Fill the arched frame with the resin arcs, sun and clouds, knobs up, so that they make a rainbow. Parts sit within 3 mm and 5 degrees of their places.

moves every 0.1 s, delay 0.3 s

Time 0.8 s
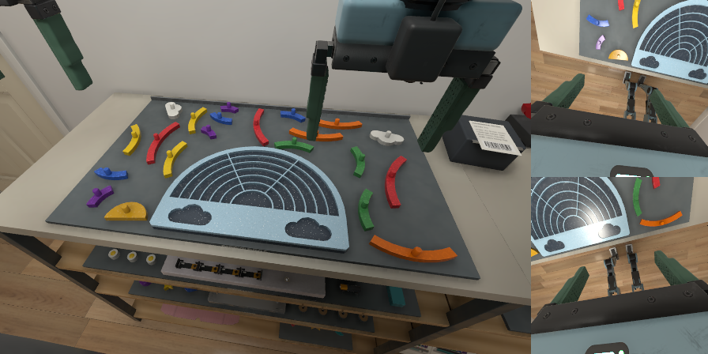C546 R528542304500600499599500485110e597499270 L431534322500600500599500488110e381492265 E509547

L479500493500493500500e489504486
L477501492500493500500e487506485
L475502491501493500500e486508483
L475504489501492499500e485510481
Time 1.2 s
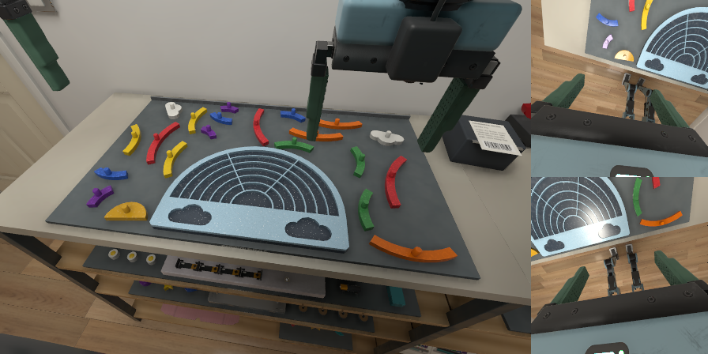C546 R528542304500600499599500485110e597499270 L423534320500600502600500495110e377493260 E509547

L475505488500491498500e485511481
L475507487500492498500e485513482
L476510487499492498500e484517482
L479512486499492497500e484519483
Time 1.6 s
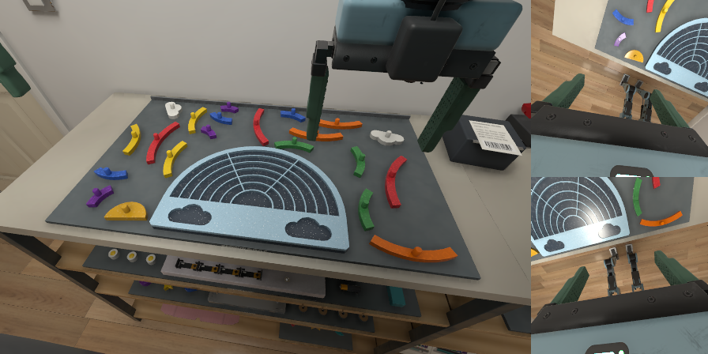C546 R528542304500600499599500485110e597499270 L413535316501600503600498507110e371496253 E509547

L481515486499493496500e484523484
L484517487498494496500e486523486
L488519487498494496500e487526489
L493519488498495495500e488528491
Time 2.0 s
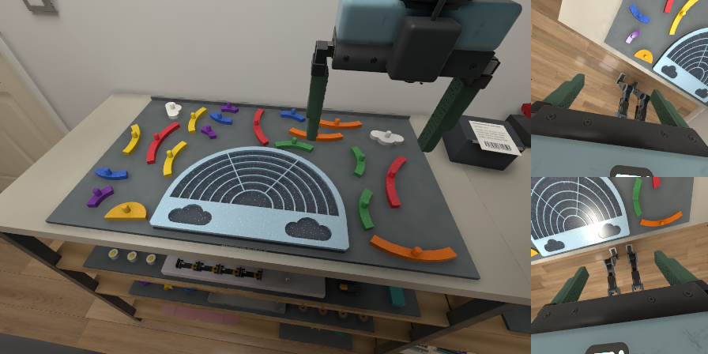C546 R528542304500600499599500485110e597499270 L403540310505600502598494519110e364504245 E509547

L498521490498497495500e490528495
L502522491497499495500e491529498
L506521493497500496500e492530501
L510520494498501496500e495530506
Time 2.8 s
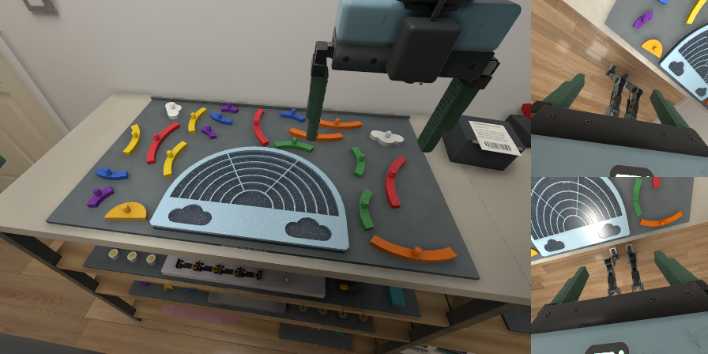C546 R528542304500600499599500485110e597499270 L402557302520598497595482527110e355528240 E509547

Re500498499 L524512500500506499500e505520520
L525509499500507500500e506515522
L525506499501508501500e508512525
L525505499501508502500e509510525
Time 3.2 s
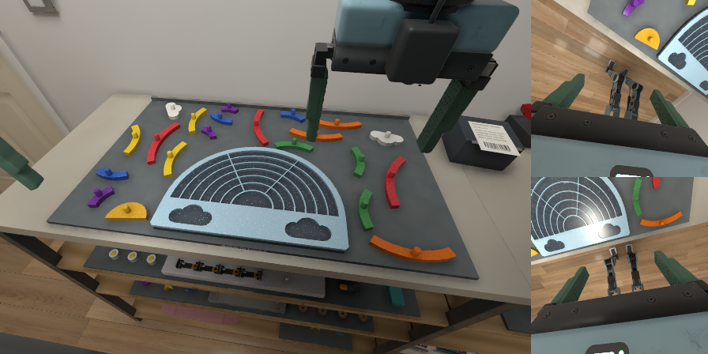C546 R528543304500600500599500485110e597499270 L411565301522597493596480520110e355540247 E509547

L523504500501507503500e509506524
L521502500502507503500e510501522
L520501499503508504500e510500521
L519501498503507504500e510499520
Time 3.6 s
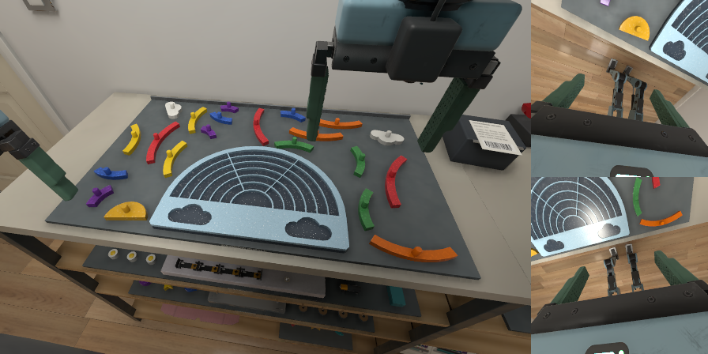C546 R528542304500600500599500485110e597499270 L423567301518598492598483507110e360545260 E509547

L517500498503506504500e511496519
L514499498502506504500e510495517
L512498499502506504500e509493515
L511499499503505504500e510493514
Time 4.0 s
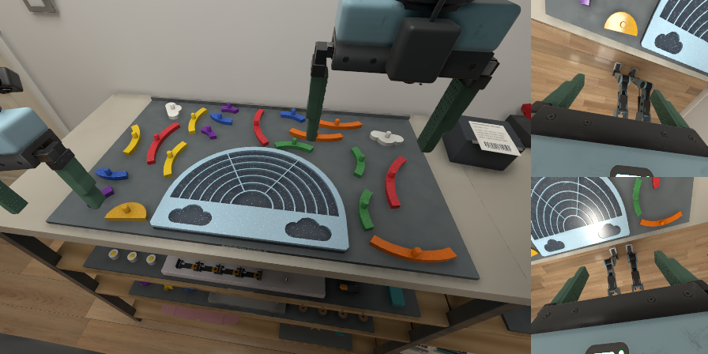C546 R528542304500600499599500485110e597499270 L431567300511599494599489496110e364545269 E509547

L509499499503504504500e509493512
L507499499502503504500e505495509
L506499499502503503500e504495507
L504499499502502502500e504496505
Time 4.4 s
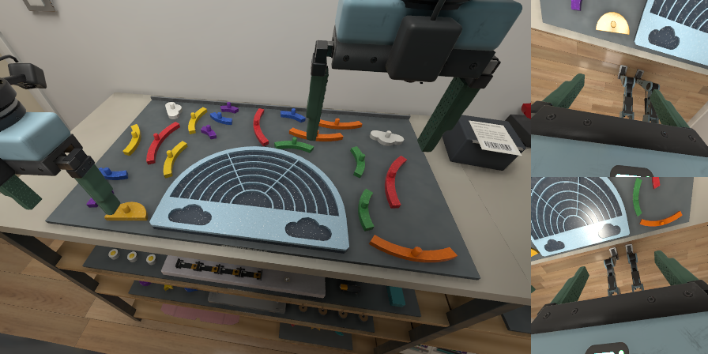C546 R528542304500600499599500485110e597499270 L436567300505600497599495489110e367543274 E509547

L503499499501501501500e502498503
Le502499502
hold
hold
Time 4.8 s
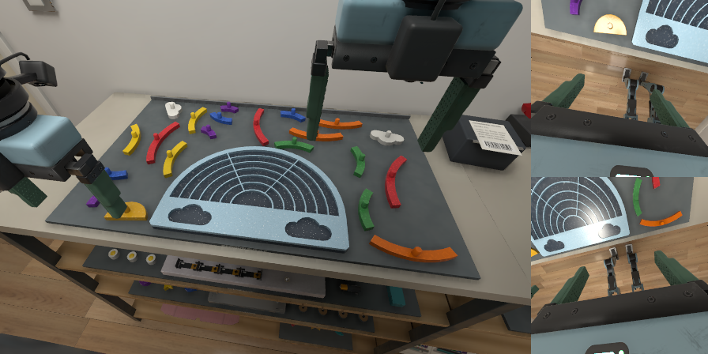C546 R528542304500600500599500485110e597499270 L438566299500600500599500485110e370540277 E509547

L500500500
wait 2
B501503497
B502507493
B503512488
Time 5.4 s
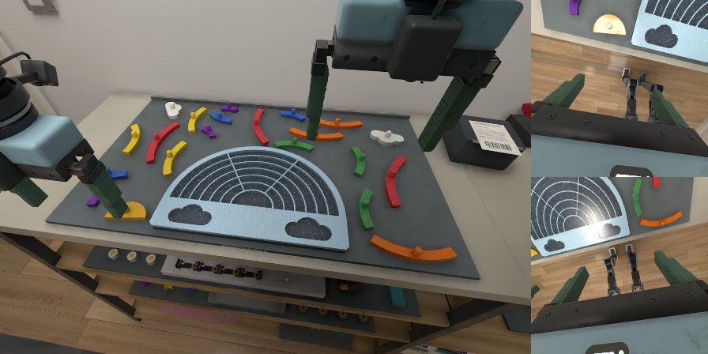C546 R528542304500600499599500485110e597499270 L438566299500600500599500485110e370540277 E509547

B504517484
B506522479
B507526475
B508530471
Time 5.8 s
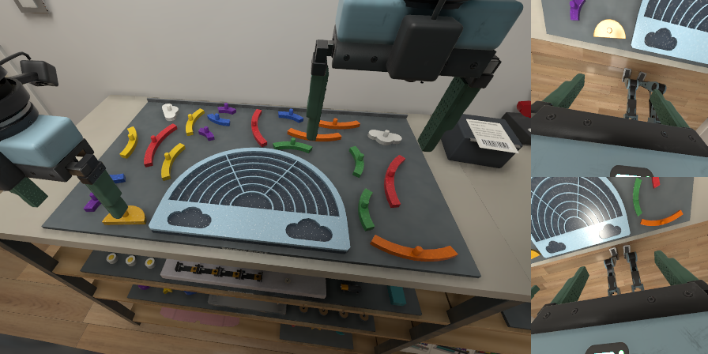C546 R528542304500600500599500485110e597499270 L438566299500600500599500485110e370540276 E509547

B509533469
B510534467
B511535465
B511536464
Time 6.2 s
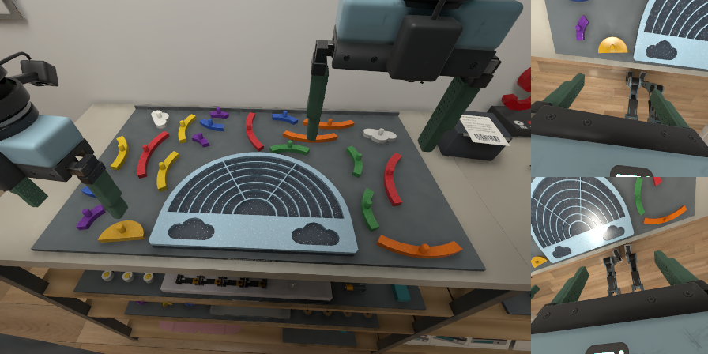C546 R528542304500600500599500485110e598499271 L438566299500600500599500485110e370540275 E509547

B510537464
B510536466
B510534467
B509532469
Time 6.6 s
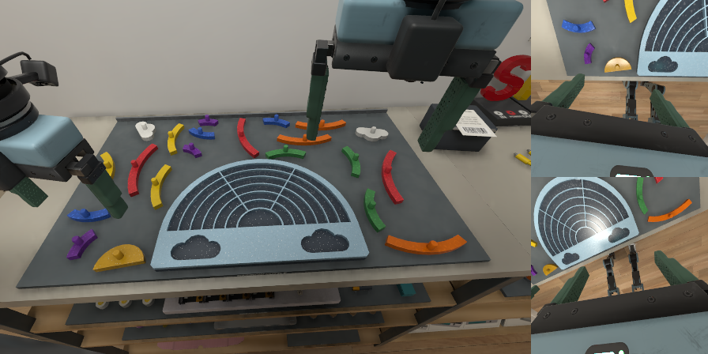C546 R528542304500600499599500485110e598499270 L438566299500600500599500485110e371540275 E509547

B508529472
B507525475
B506521479
B505517483
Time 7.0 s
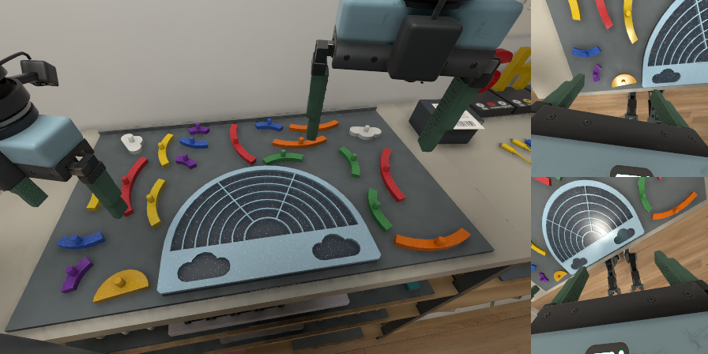C546 R528542304500600499599500485110e597499270 L438566299500600500599500485110e370540277 E509547

B503513488
B502508493
hold
hold
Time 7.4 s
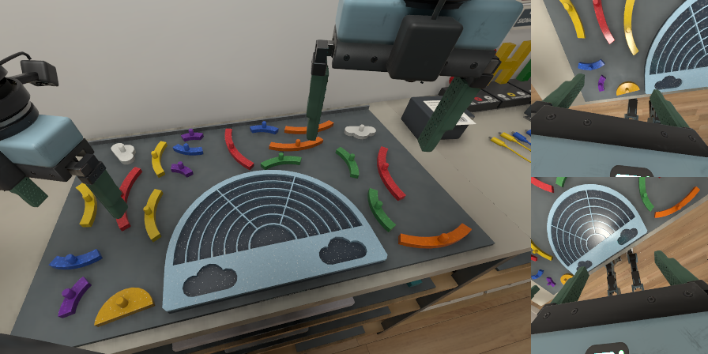C546 R528542304500600499599500485110e597499270 L438566299501600500599499485110e370540276 E509547

hold
hold
hold
hold
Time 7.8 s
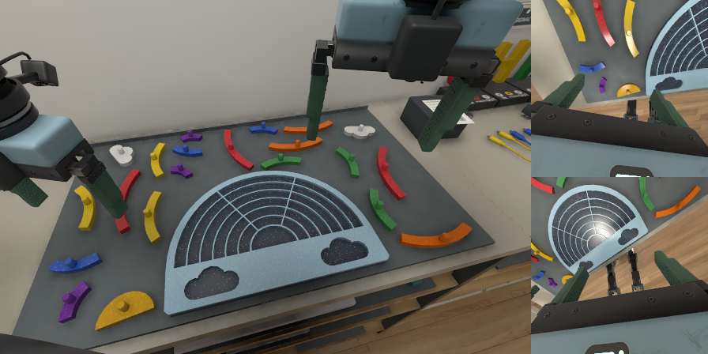C546 R528542304500600499599500485110e597499270 L438566299500600500599500485110e370540277 E509547

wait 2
E489504
E468513
E449521
E445522
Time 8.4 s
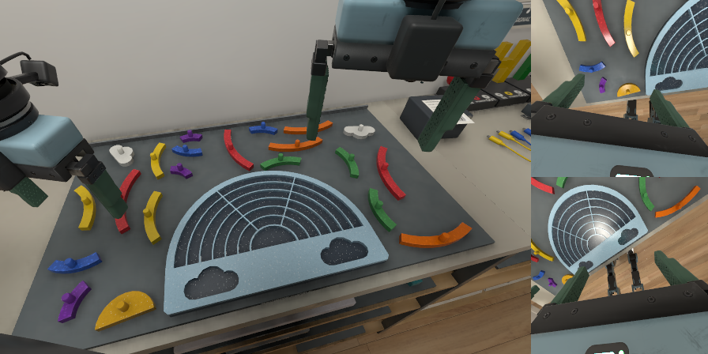C546 R528542304500600499599500485110e597499270 L438566299500600500599500485110e370540277 E509547

E461515
hold
hold
hold
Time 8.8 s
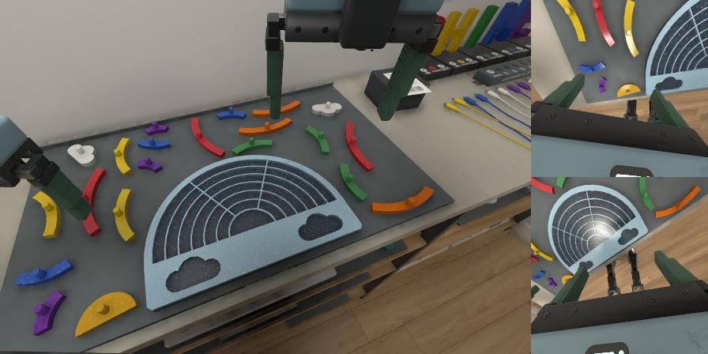C550 R516541308500600500600500502110e589497286 L428565289500600500600500502110e364539256 E499551

hold
hold
hold
R502503502500502500460 L497502501500501500460
R504508504500504500460 L494504503500502501460e497498494
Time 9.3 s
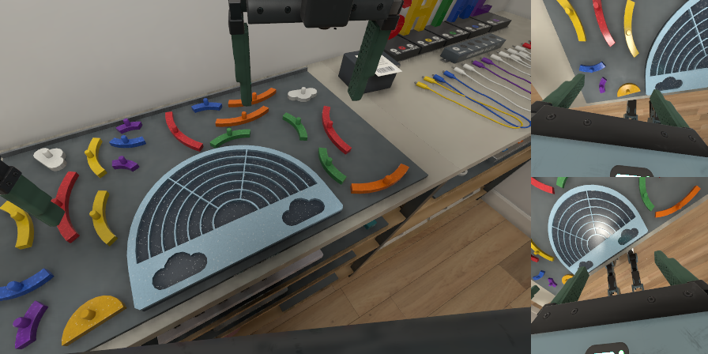C552 R510540310500600500600500509110e585497293 L424564284500600500600500509110e363538246 E495553

R507515508500508500460 L489507506500504501460e496496490
R511522512501512500460 L485510509500507500460
R514528516500516501460 L480514511500509500460
R515531517500518500460 L478516513500509500461
R516531518500518500473 L477516514500509500500
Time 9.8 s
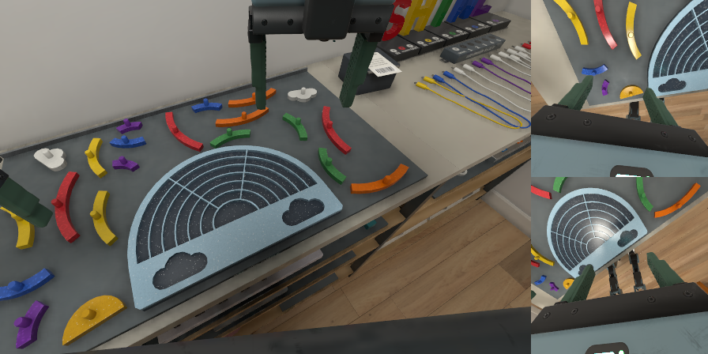C552 R512544311500600500600500503080e587498293 L421566285500600500600500506077e362538244 E495553

R516531518500518500500 L476516513500509500500
R517532518500518500500e511512501 L476516513501510500500
R516533518500518500500e510512501 L476516513501510500500
R516531517501518500500e508513502 L477516513500509500500
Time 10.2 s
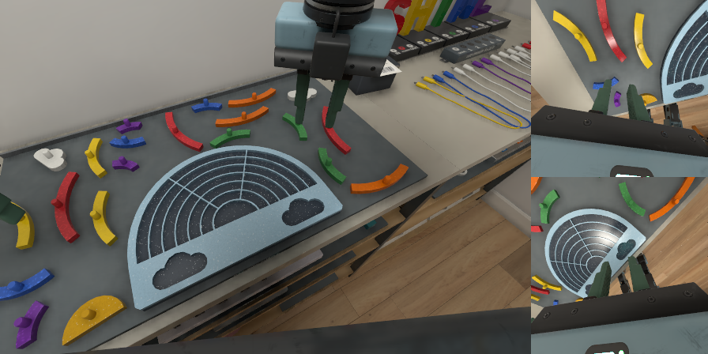C552 R518557318500600500597500478024e592505295 L412573290500600500600500492024e360540238 E495553

R516532518500518500500e509515502 L477516513500509501500
R517532518500518500500e508515502 L477516513500510501500
R516532518500518500500e507514502 L477516513500510500500
R514528516500516500500 L478515512501508500500
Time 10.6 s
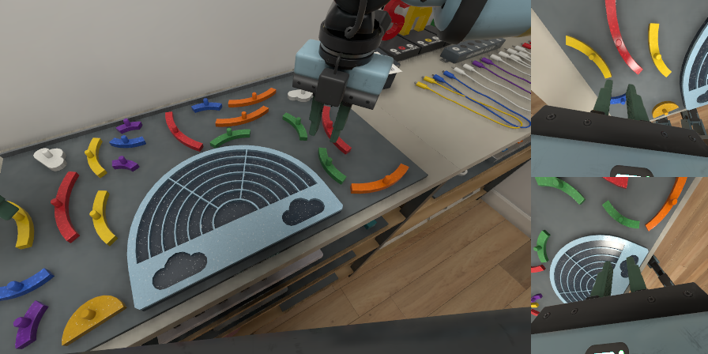C552 R525571326500600500588500452024e596510296 L401580296500600500598499478024e358542234 E495553

R512524513500514500500 L482512510501507500500
R509518509501510500500 L487509507500505500500
R506511506501506500500 L492505504500503500500
R502504503
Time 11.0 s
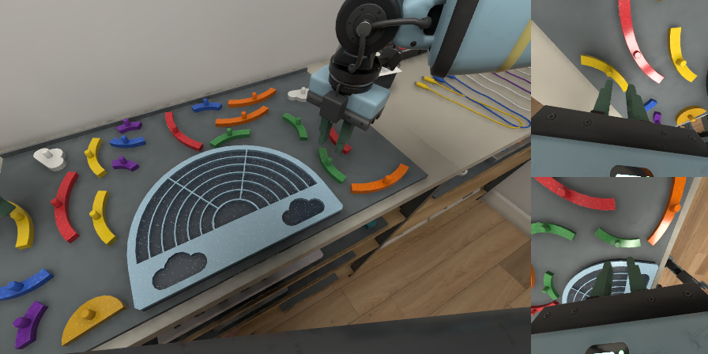C552 R532584333500600499572499431024e599516297 L392587301500600500594500465024e358544233 E495553

hold
L500500500
hold
L500502500
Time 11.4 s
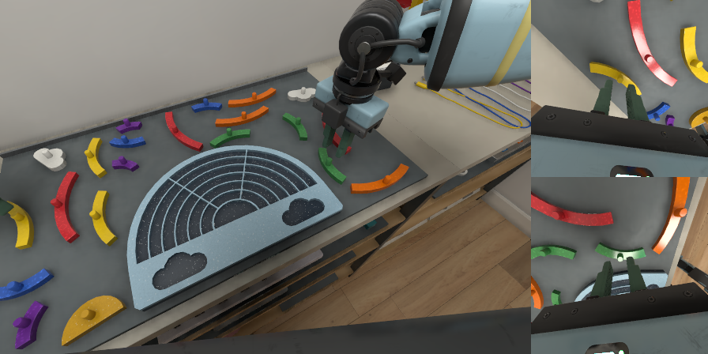C552 R535589336500600500565500424024e600519297 L388589303500600500592500460024e358544232 E495553

L501509500
L501517500
L501519500
L501517500
L500512500
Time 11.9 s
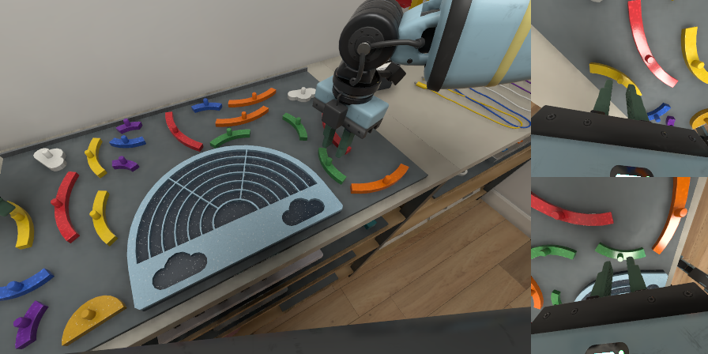C552 R535589336500600500565500424024e600519297 L388591303500600500592500460024e358545232 E495553

L500507500500500500476
L500504500
hold
L500500500
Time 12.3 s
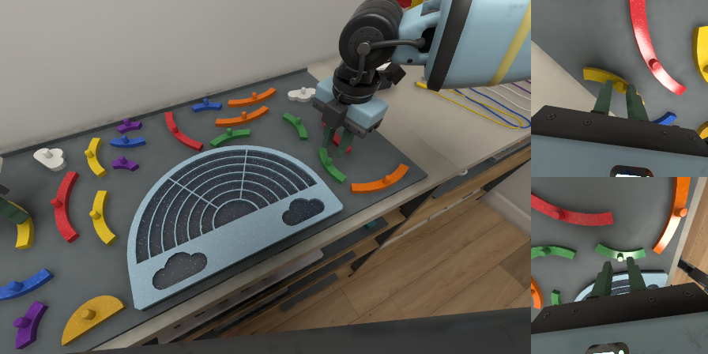C552 R535589336500600500565500424024e600519297 L388598303500600500592500460024e358546232 E495553

L500499500
L500491500
L501481500
L507476502500498501500
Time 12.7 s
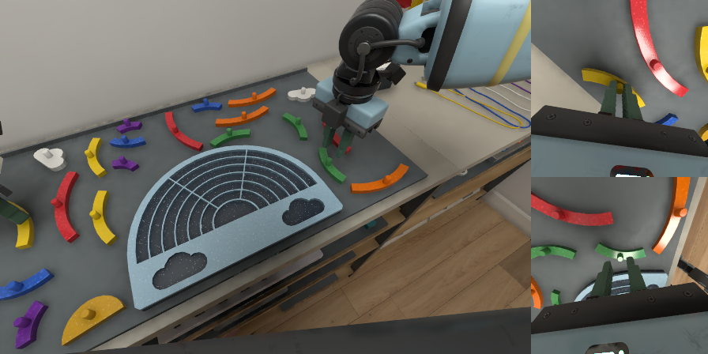C552 R535589336500600500565500424024e600519297 L388599303500600500592500460011e358546232 E495553

L516478505500494501500e503494514
L530483509500487500500
L544488513500482499500
L556494517500477499500
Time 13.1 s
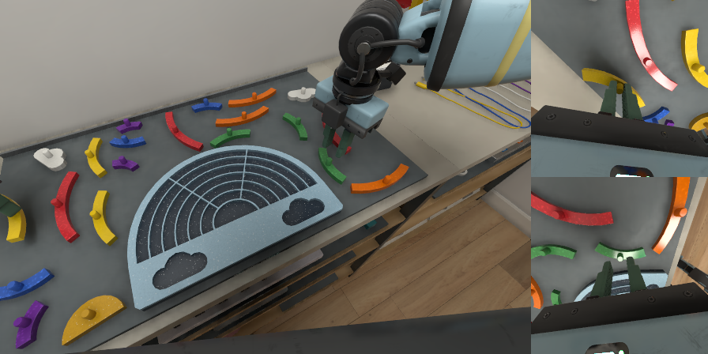C552 R535589336500600500565500424024e600519297 L390591304499600500593501462011e358545233 E495553

L562499519500474500500
L565500520500472500500
L566500520500472499500
L566500520500472499500e539502549
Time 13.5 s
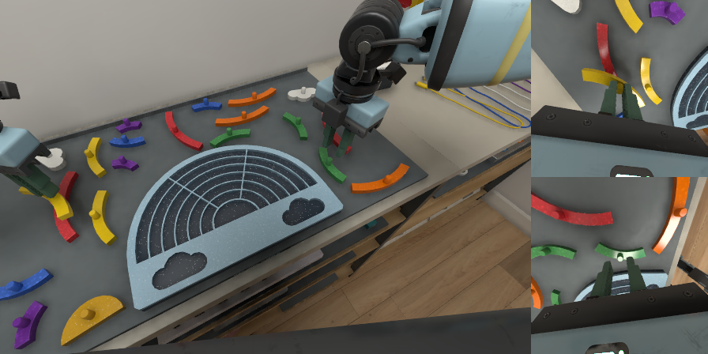C552 R535589336500600500565500424024e600519297 L410587310500600500600500491011e363545247 E495553

L565501520500472500500e542500545
L566500520500472499500e547500542
L566500519500472499500e548491538
L559500517501475500500e544488530
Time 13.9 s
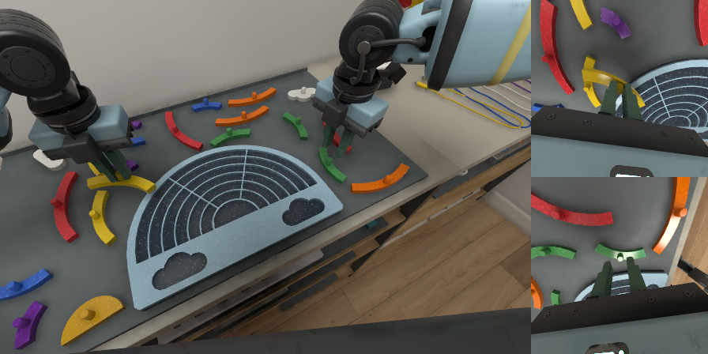C552 R535589336500600500565500424024e600519297 L439587319499600500595501531011e378548269 E495553

L549500515501479500500e542494524
L535499511501485499500e530497515
L521501506500491499500
L509500503500495499500
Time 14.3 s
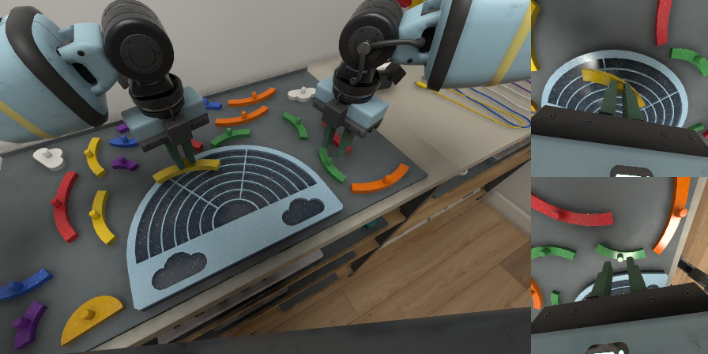C552 R535589336500600500565500424024e600519297 L465587327499600500576501565011e398545286 E495553

L503500501
L500499500500500500500
hold
L500501500
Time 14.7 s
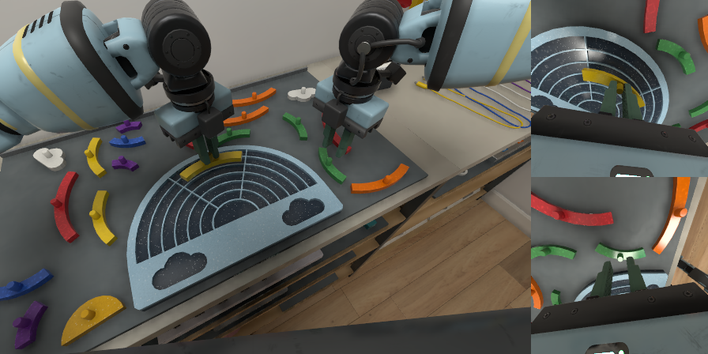C552 R535589336500600500565500424024e600519297 L474587329500600500567500574011e408545291 E495553

L500509500
L501517499
L500518499
L500515500
L500511500
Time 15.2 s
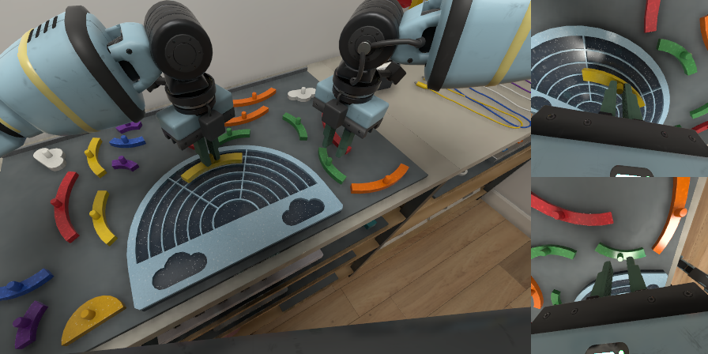C552 R535589336500600500565500424024e600519297 L474590329500600500567500574011e408545291 E495553

L500507500500500500513
L500503500
hold
hold
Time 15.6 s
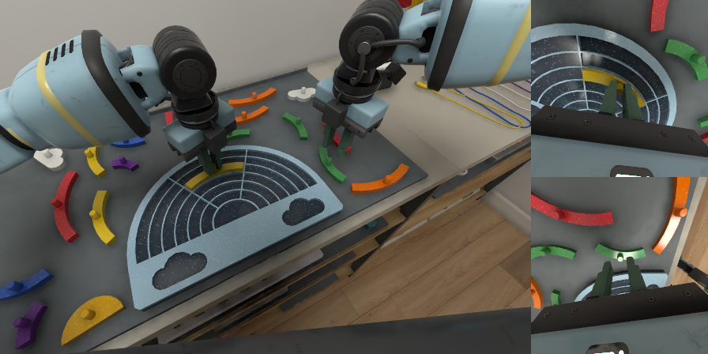C552 R535589336500600500565500424024e600519297 L474596329500600500567500574011e408549290 E495553

L500498500
L500490500
L499482501
L495483504500501500500
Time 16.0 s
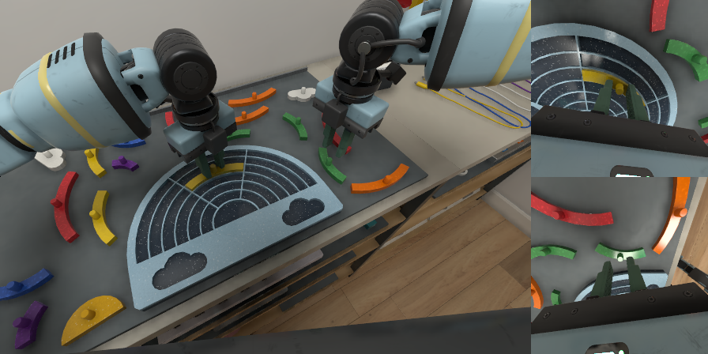C552 R535589336500600500565500424024e600519297 L474596329500600500567500574024e408549290 E495553

L488490508500503500500
L475495516500505500500
L463498524500507500500
L454500530500510500500e483494492
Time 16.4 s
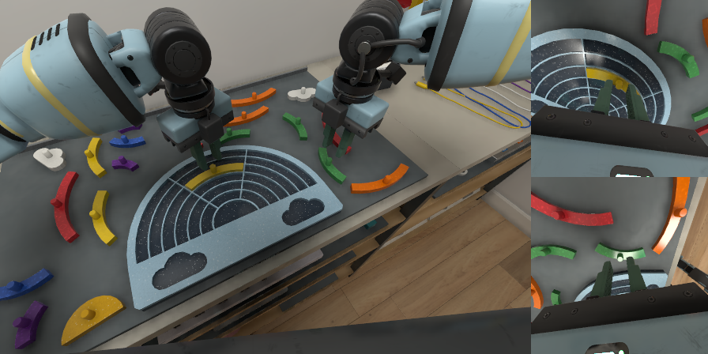C552 R535589336500600500565500424024e600519297 L472590330500600500568500573024e407547290 E495553

L449500534500511500500
L446500536501511500500
L446501535501511501500
L446500535500512501500
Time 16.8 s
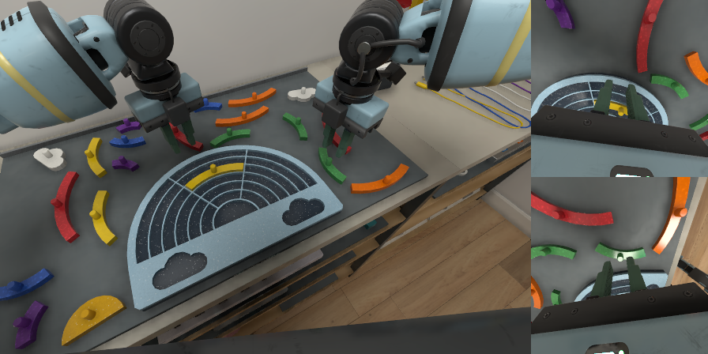C552 R535589336500600500565500424024e600519297 L455589341500600500577500564024e402545288 E495553

L447499535500512500500
L453500532501510500500
L459500528501509501500
L471500520501507501500
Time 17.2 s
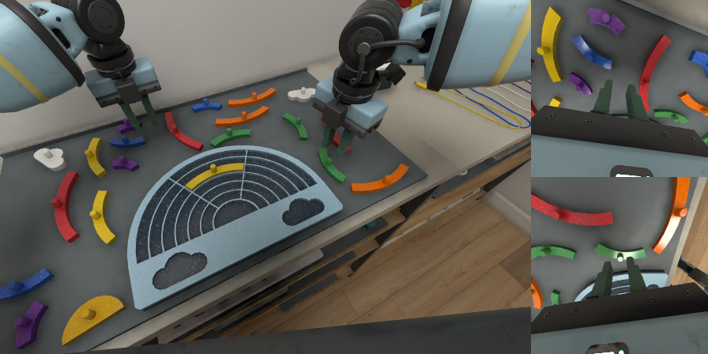C552 R535590336500600500565500424024e600519297 L429589358500600499587500549024e400543287 E495553

L483500513501504501500
L493500506
hold
L500500500500500500500
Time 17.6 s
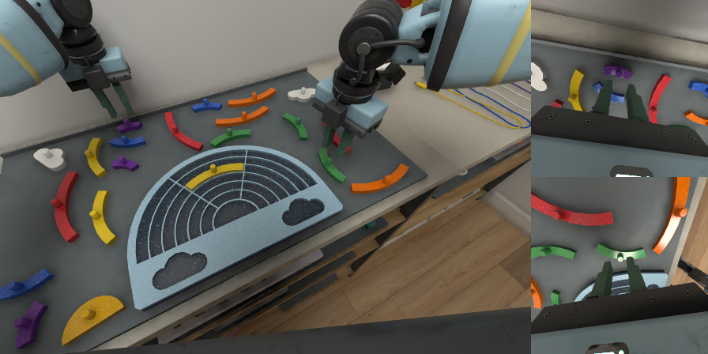C552 R535590336500600500565500424024e600519297 L416589366500600500592500540024e405541290 E495553

hold
hold
hold
hold
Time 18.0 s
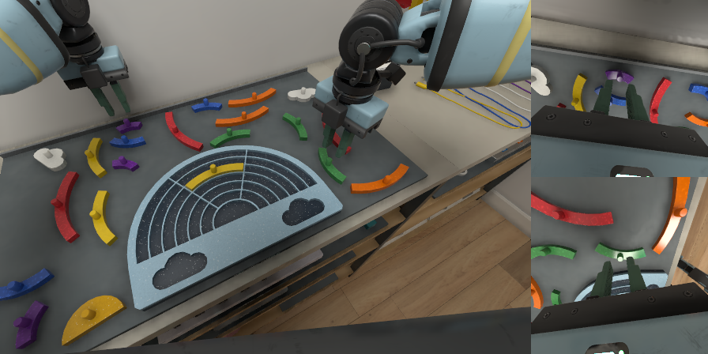C552 R535589336500600500565500424024e600519297 L415589367500600500592500540024e407541290 E495553

L499509502
L499518503
L500521502
L500518501
L500512500
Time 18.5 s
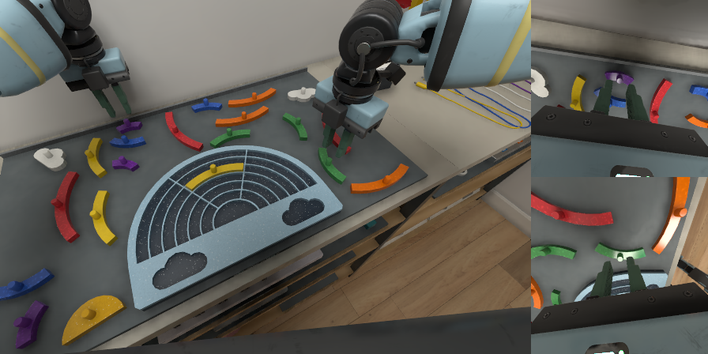C552 R535589336500600500565500424024e600519297 L415592367500600500592500539024e407541291 E495553

L500507500500500500476
L500504500
hold
hold
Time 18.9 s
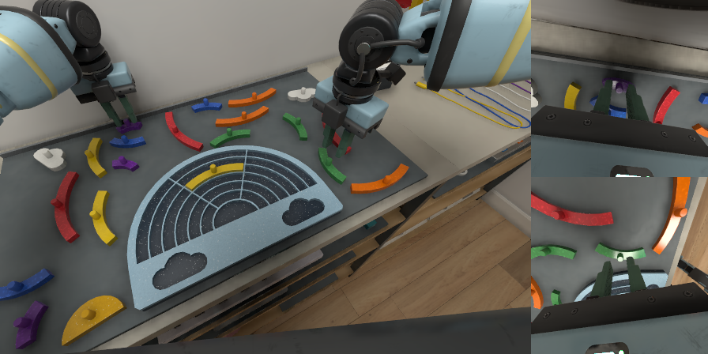C552 R535589336500600500565500424024e600519297 L415598368500600500592500539024e408545291 E495553

L500499500
L500491500
L501482499e497488499
L506476495
L512477490
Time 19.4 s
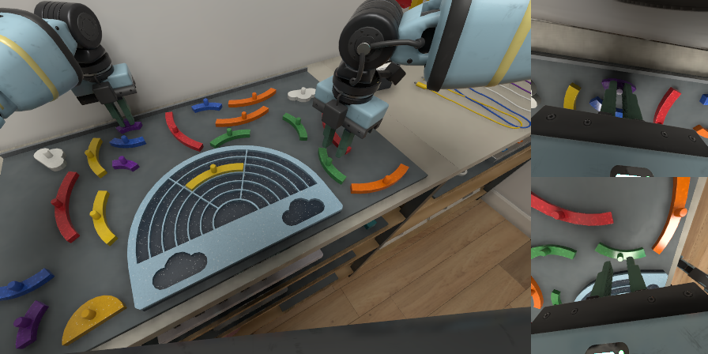C552 R535590336500600500565500424024e600519297 L415599368500600500592500540011e409545291 E495553

L523483481500499500500
L533488472
L543494464499499500500
L549498460499498500500e486503492
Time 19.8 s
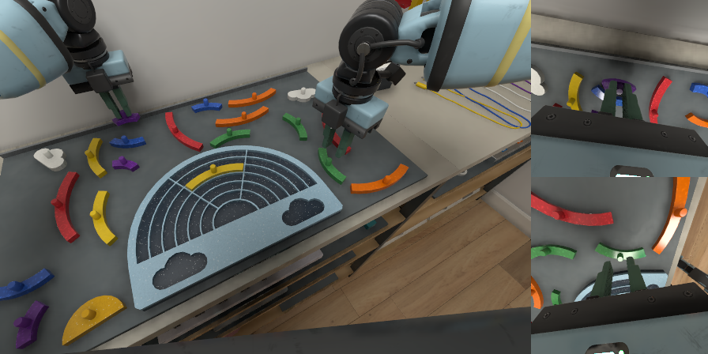C552 R535590336500600500565500424024e600519297 L418589365500600500592500540011e403541289 E495553

L551501459
L552501458499498499500
L552501458499498499500
L552501458500498499500
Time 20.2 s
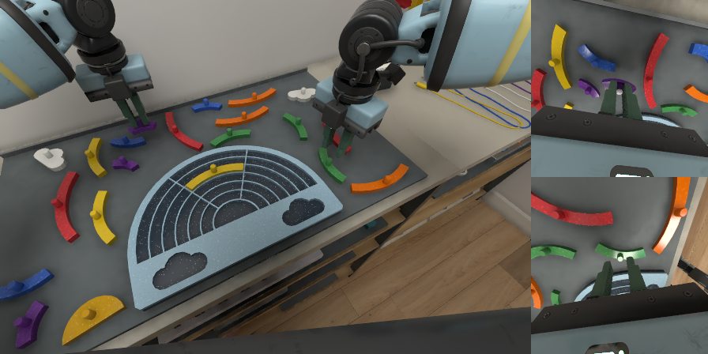C552 R535589336500600500565500424024e600519297 L435587352499600501591501541011e397542285 E495553

L552500459500498499500e513501507
L551500459499498500500
L547500463
L539501468499499500500
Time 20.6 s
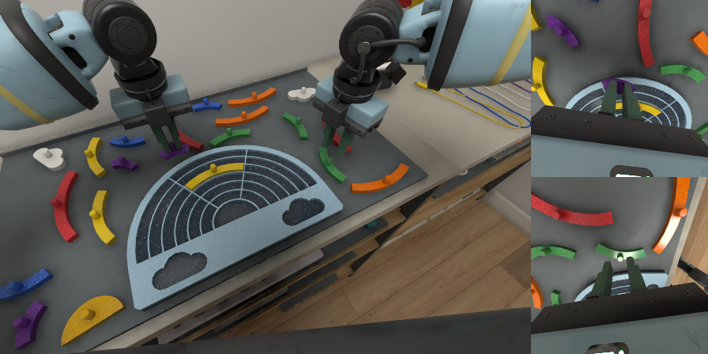C552 R535589336500600500565500424024e600519297 L457587334499600501590500544011e398544286 E495553

L527501478
L517500486500499499500
L508500494
hold
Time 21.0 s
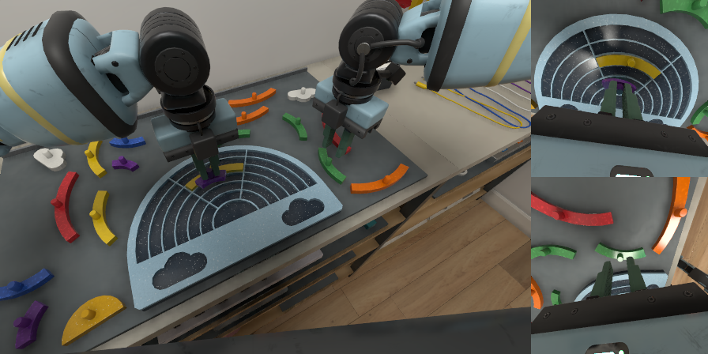C552 R535590336500600500565500424024e600519297 L477587318499600500589501546011e406545290 E495553

hold
hold
R499509499 L500509501
R499518497 L500517501
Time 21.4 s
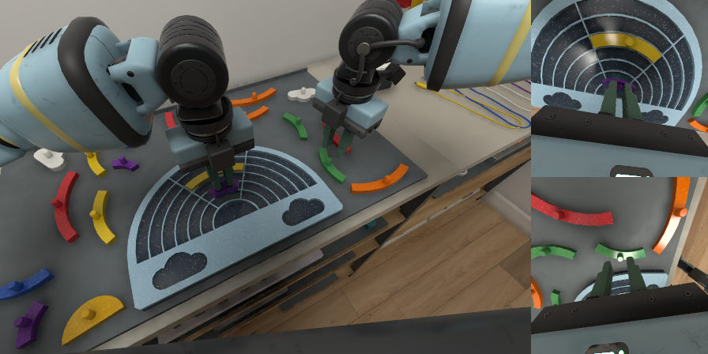C552 R535589336500600500565500424024e600519297 L481587314500600500588500547011e409546291 E495553

R499521498 L499519501
R499517500 L499516500
R500512500 L500511500
R500507499500500500476 L500507500500501500513
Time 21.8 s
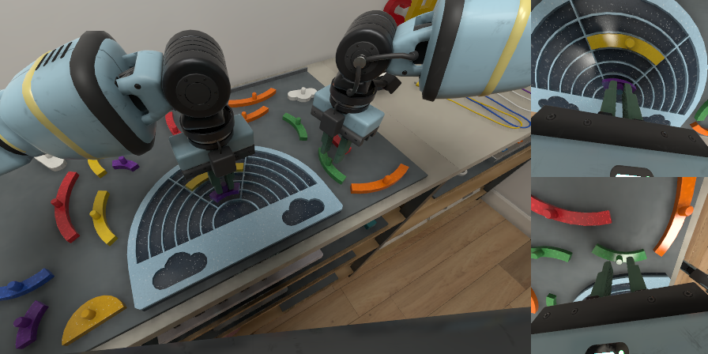C552 R535594336500600500565500424024e600521298 L481592315500600500588500547011e409548291 E495553

R500504500
L500502500
hold
R500499500 L500498500
